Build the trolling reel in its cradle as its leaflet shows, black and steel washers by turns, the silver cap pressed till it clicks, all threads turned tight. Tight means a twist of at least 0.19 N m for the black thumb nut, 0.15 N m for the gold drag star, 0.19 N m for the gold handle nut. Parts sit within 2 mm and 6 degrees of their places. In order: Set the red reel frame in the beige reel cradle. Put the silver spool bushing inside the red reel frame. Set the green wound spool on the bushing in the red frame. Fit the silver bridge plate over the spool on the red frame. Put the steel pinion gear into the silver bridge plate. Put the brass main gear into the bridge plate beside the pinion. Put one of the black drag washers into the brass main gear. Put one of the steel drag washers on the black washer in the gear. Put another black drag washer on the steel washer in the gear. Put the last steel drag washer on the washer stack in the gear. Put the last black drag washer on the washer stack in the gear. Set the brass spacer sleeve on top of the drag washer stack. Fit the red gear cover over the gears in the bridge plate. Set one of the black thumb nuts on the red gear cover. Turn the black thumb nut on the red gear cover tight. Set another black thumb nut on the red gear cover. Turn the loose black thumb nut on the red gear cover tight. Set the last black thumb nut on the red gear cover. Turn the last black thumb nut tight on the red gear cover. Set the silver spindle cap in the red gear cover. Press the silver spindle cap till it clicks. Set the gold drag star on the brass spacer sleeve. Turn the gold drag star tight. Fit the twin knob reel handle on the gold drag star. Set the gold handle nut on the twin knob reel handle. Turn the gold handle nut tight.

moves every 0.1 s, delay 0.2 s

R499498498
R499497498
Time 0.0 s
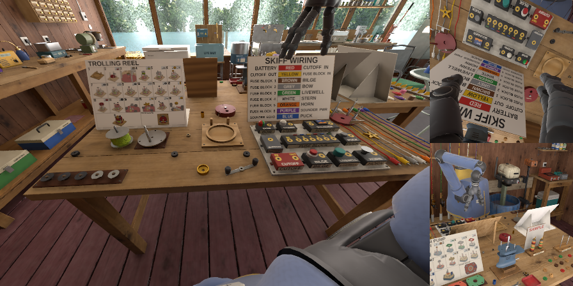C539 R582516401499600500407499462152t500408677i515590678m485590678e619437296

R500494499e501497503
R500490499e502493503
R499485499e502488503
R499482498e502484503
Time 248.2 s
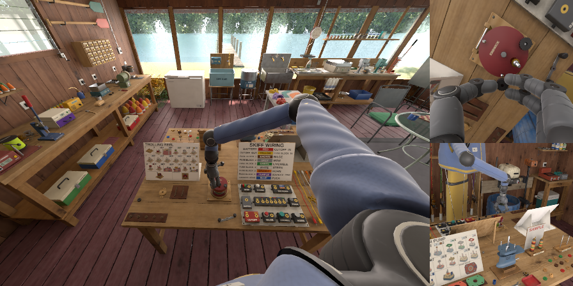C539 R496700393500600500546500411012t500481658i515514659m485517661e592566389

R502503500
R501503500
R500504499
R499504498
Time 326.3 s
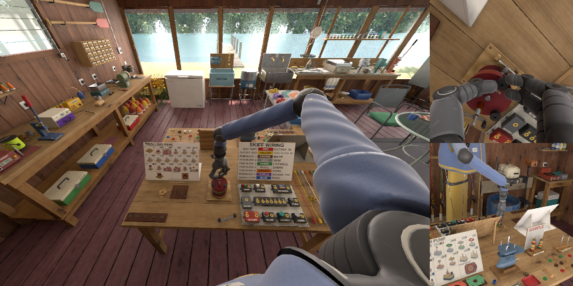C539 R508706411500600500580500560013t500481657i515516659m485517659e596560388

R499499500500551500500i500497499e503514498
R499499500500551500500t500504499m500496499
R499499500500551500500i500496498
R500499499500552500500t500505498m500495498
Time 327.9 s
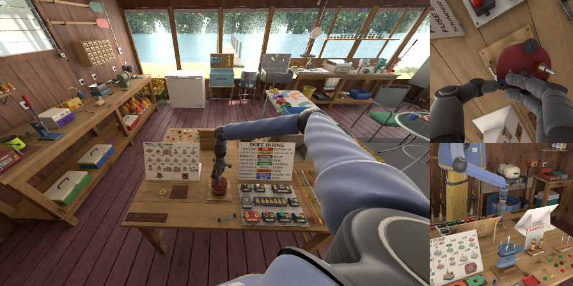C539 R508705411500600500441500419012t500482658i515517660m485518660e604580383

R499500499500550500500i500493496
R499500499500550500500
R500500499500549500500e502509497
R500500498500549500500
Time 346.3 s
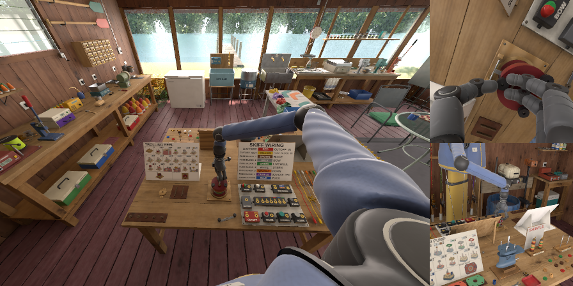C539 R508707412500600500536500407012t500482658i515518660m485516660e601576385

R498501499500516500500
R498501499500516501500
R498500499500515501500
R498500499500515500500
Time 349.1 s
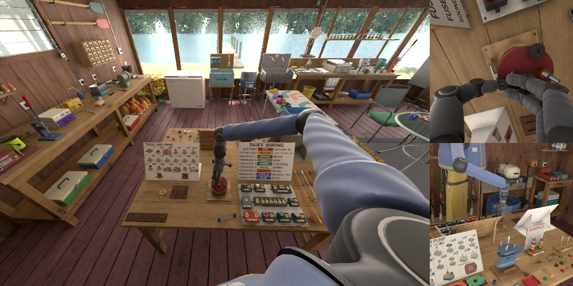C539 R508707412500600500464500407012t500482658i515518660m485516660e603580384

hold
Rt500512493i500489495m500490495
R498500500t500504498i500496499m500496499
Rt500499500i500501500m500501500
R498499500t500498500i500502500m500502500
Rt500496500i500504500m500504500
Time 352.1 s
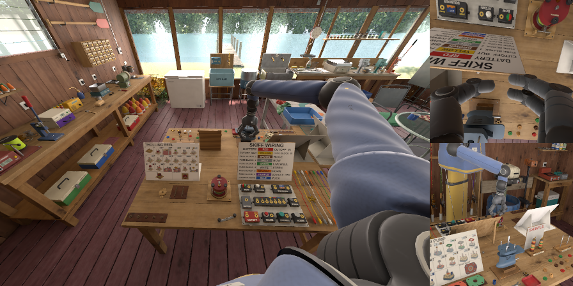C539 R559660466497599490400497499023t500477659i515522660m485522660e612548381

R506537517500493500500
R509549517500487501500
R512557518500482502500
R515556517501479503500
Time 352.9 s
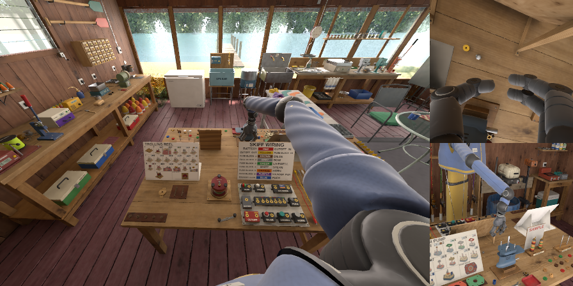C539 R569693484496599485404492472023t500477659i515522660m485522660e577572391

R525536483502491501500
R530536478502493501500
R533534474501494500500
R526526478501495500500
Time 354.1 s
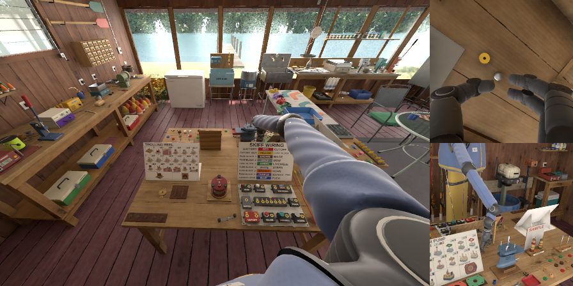C539 R589722477497599486416490447023t500477659i515522660m485522660e586587386

hold
R499497495
R499497494
hold
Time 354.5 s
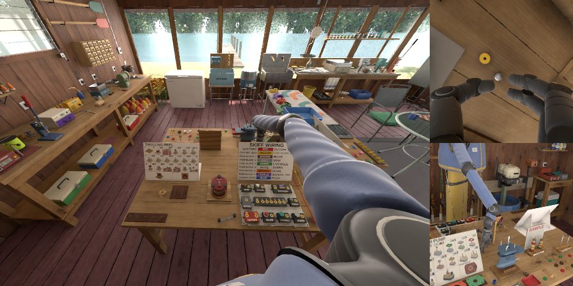C539 R589722477497599486416490447023t500477659i515522660m485522660e586587386

R500497494
hold
hold
R501506496
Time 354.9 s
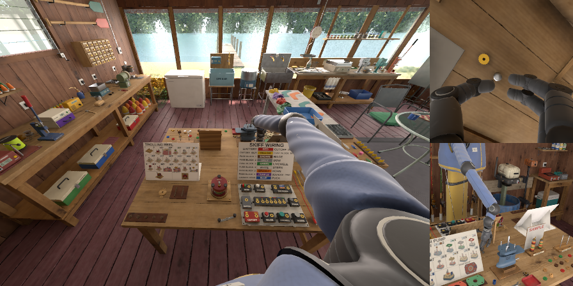C539 R589721476497599486416490447023t500477659i515522660m485522660e587586386

R503514496
R504520496
R503520496
R501516495
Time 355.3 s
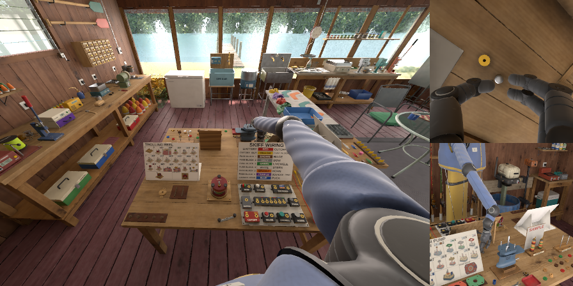C539 R590726476497599486415490448023t500477659i515522660m485522660e584590386

R500510495t500504500i500496500m500496500
R500504495t500505500i500495500m500495500
R499500495i500495500m500495500
Rt500504500i500495500m500495500
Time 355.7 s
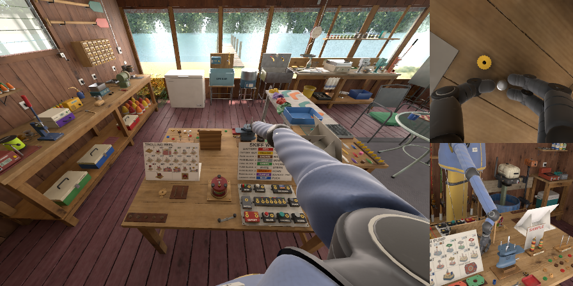C539 R591733477497599486416490447019t500479659i515520660m485520660e576600384

Rt500503500i500495500m500495500
Rt500500499
Rt500500498i500499499m500499499
Rt500503497i500498498m500498498
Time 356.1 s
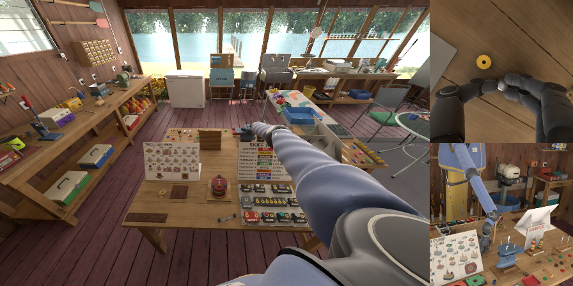C539 R591733477497599486416490447010t500482659i515515660m485515661e575601384

Rt500506497i500497498m500497498
Rt500505498m500497498
Rt500505498i500496498m500495498
hold
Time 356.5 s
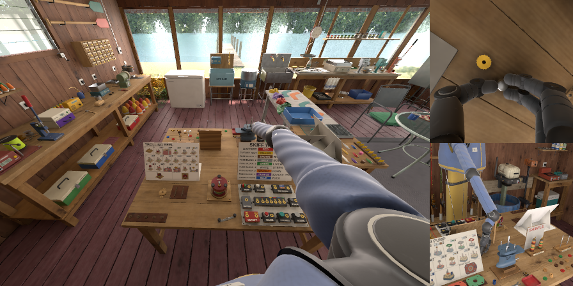C539 R591733477497599486416490447009t500483657i515514659m485515660e575601384

hold
Rt500505498
R499497494
hold
hold
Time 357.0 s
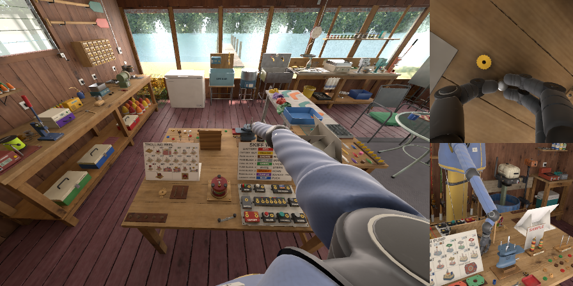C539 R591733477497599486416490447009t500483658i515513659m485515660e575601384

R499489494
R498481495500499500500
R493475497501497501500
R484474496500495501500i500496499m500494497
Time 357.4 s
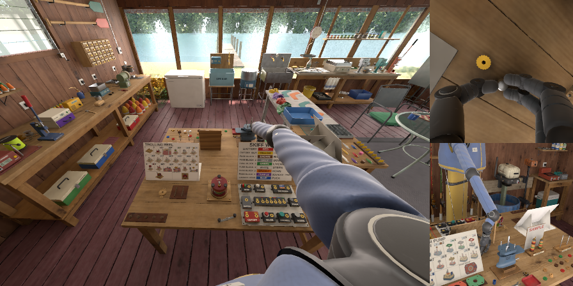C539 R591732476497599486416490447008t500483658i515513659m485515660e577599385

R473467500500492501500
R460461503500489501500
R451456506500488502500
R447456506500488502500
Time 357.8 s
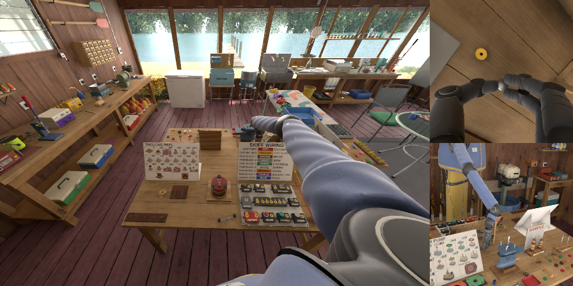C539 R584722478497599487420490441008t500483658i515513660m485515660e584587387

R446457504500491501500
R448460500
R451465494500502500500
R455471489501506499500
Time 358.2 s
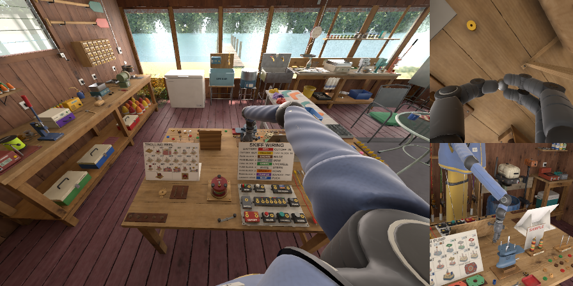C539 R564704481498599488431489429008t500483658i515513660m485515660e582573390

R462476484501507499500
R469481480502504500500
R472485474502500500500e514490497
R472490468502498500500e515490495
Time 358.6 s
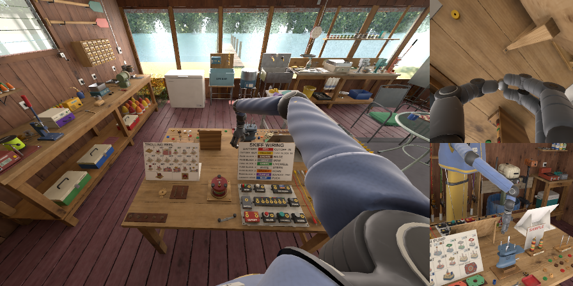C539 R545692477498599489426492433008t500483658i515513660m485515660e583564390

R468496463503497500500
R467501459504498500500
R469504456504502500500
R474504454503509500500
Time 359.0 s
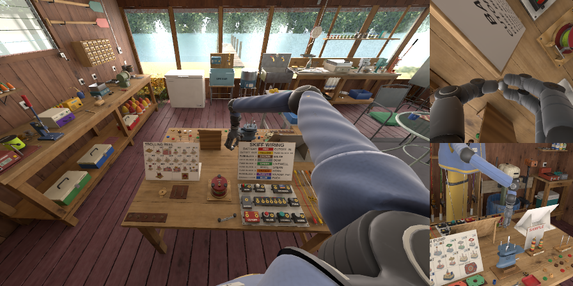C539 R533688465499600494427495431008t500483658i515513660m485515660e592558389

R478504449502518500500e515508495
R481504444502527500500e518511493
R481504440501532500500e518513492
R482506439500535500500e513515494
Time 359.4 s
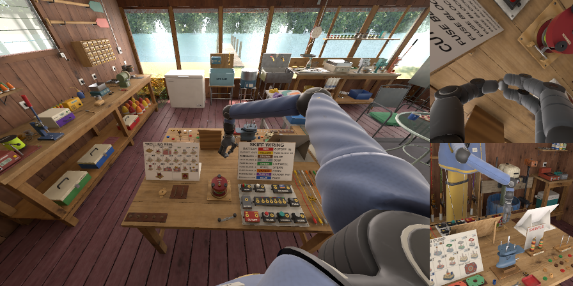C539 R523691447500600499419500441008t500483658i515513660m485515660e600560386

R481505439499536501500e509516495
R481506438499536501500t500505499i500496498m500493496e506517496
R482505444499533501500e504514497
R484505452499528500500
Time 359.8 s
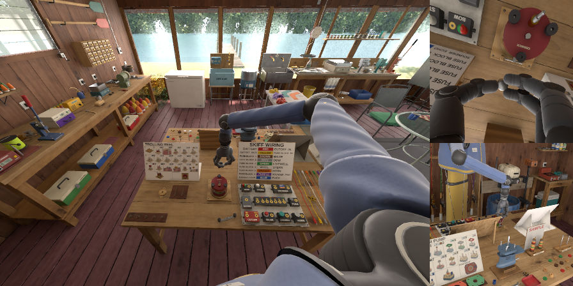C539 R515694422500600501401501486008t500483658i515513660m485515660e606565384

R489502465499520500500
R492501477499513500500
R496503488499507501500
R499505495
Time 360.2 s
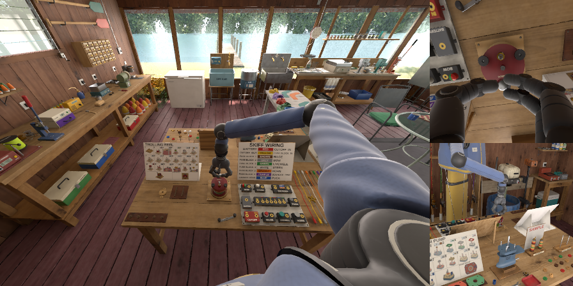C539 R509696403501600501403500526008t500483659i515513660m485515660e607570383

R500505498500500500500
R500503499
R499502499
hold
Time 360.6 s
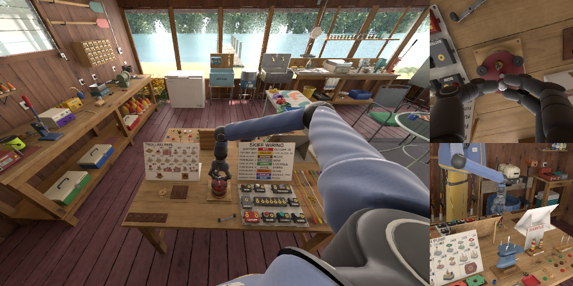C539 R509699400500600500405500531008t500483659i515513660m485515660e607572383

R499500498
hold
hold
hold
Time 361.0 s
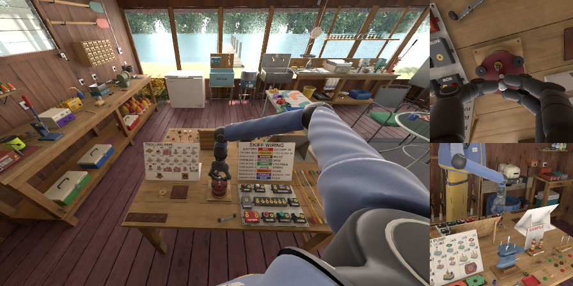C539 R509700400500600501405500531008t500483659i515513660m485515660e606572383

hold
hold
R500499499
R500499500
R500500501
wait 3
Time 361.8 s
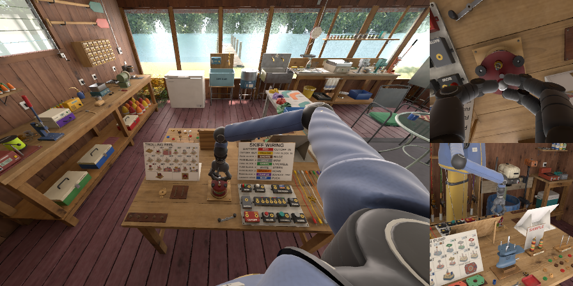C539 R509700400500600500405500531008t500483659i515513660m485515660e606573383

R499499499500500501500
R500500498498500504500
R501502497497500507500
R501503497497500509500
R500502497497500510500
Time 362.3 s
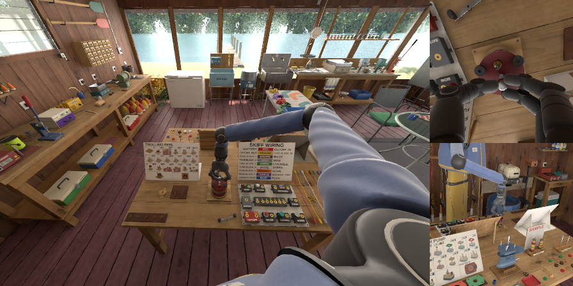C539 R509701400498600499405498531008t500483659i515513660m485515660e608573382

R500502497497500510500
R500503497497500508500
R499503498499500505500
R499504499
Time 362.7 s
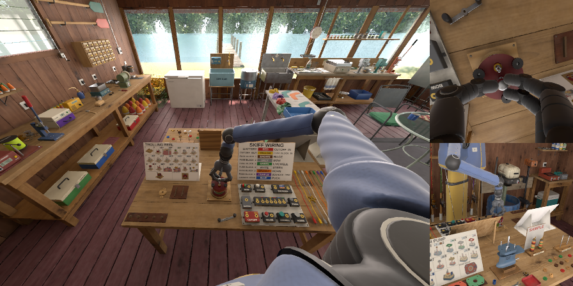C539 R509702399485599494406488531008t500483659i515513660m485515660e617576378

R499504498
R499504498
R500504499
R500504499
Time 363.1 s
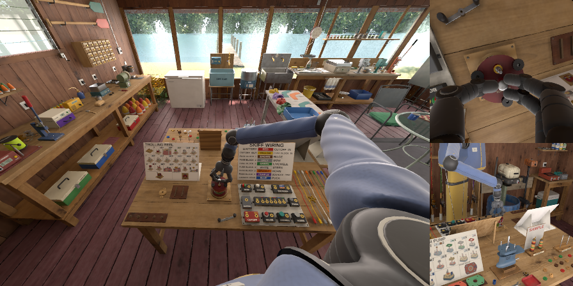C539 R508705399481598493406484531008t500483659i515513660m485515660e619577376

R500498499
hold
hold
hold
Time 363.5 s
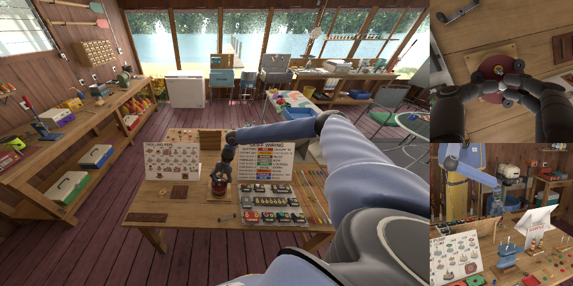C539 R509705399482598493406485532008t500483659i515513660m485515660e619578377

hold
hold
R499500498
R499502498
R499504499
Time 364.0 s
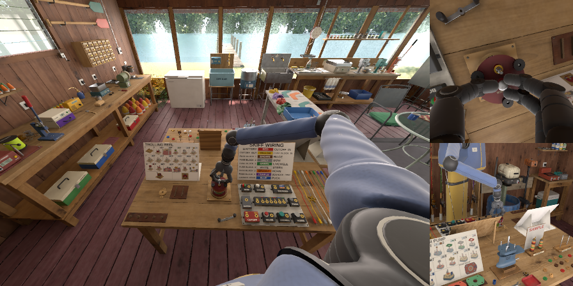C539 R508705399481598493406484532008t500483659i515513660m485515660e620578376

R499499499
hold
hold
hold
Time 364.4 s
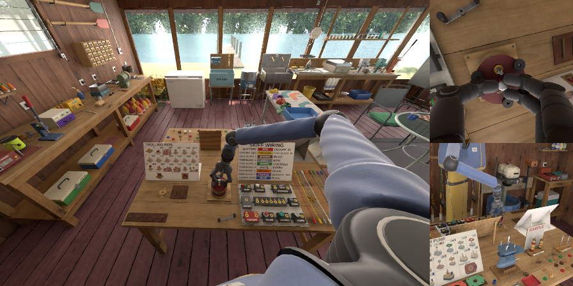C539 R508705399482598493406485532008t500483659i515513660m485515660e619578377

hold
hold
R500491499501500497500
R499485500502500493500
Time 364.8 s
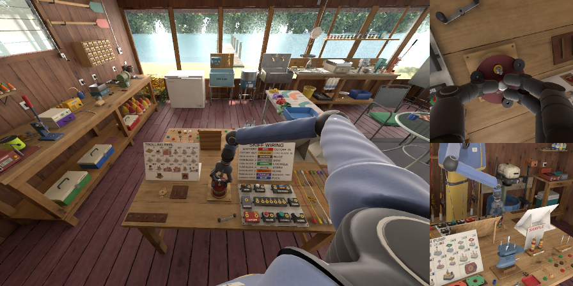C539 R508705399481598493406484532008t500483659i515513660m485515660e619578376

R498484502504500488500
R498489503505500485500
R498493503504500489500t500504499m500492495
R499496501502500494500
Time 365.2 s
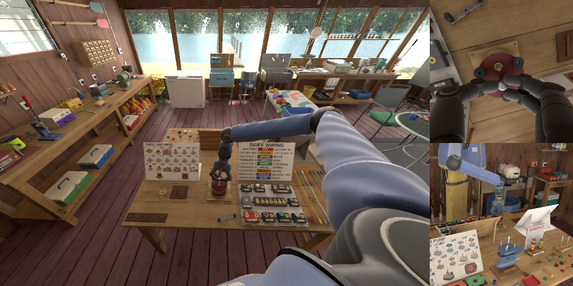C539 R509701400492600497405494531008t500483659i515513660m485515660e614576379

R501498499501500498500
hold
hold
hold
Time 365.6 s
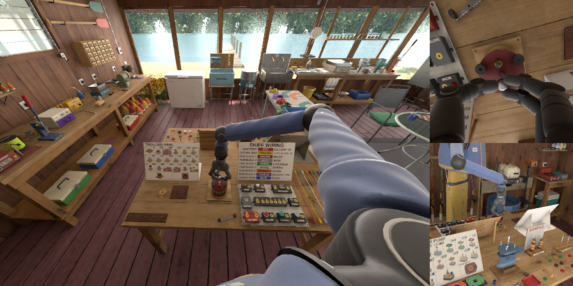C539 R509700401500600500405500531008t500483659i515513660m485514660e608574382

hold
hold
R500499498500500501500
R500501497499500503500
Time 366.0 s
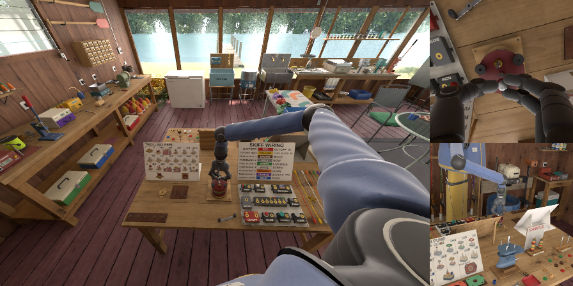C539 R509700401500600500405500531008t500483659i515513660m485514660e607574382

R500502496498500506500
R500502496498500507500
R500502496498500507500
R499502496497500507500
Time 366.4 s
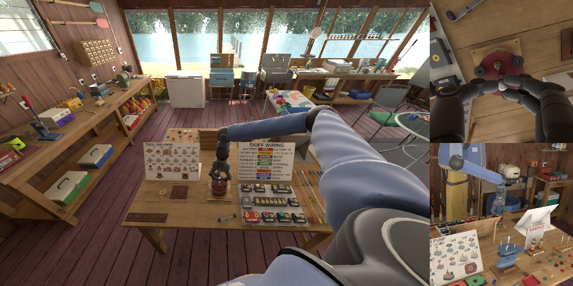C539 R509701400494600498405495531008t500483659i515513660m485514660e610575381

R499502497497500507500
R500502497498500507500
R500503497499500505500e512503493
R500503498
